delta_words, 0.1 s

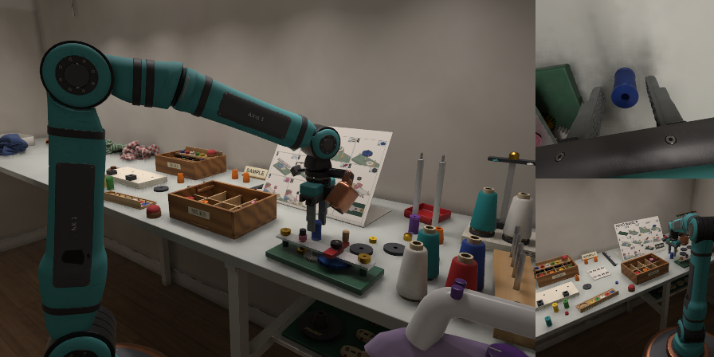R 130 375 906, 0 100 0, 61 0 80, 48. Base. Camera 1220, 0 26 96, 100 1 0

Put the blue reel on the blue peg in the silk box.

R down 4 away 1 tipaway 0 B500500500
